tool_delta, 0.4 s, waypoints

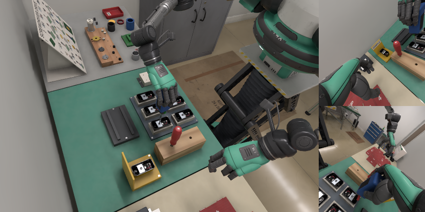R 89 589 475, 9 99 -9, 61 -12 -78, 36, tips 19 20 125, 21 71 125, 4 70 125, -12 68 121, -27 67 109. L 257 581 233, 0 100 3, 98 0 20, 54, tips 15 -12 124, 23 -81 125, 6 -81 126, -10 -40 66, -21 -40 59. Base. Camera 1584, 9 80 59, 99 -11 0

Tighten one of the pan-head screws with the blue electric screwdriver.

R501500498500503474485t501543483i499475492m500489497r500495499l500500500 L500500500500500500501t500501500i500500500l500500500 B500500500
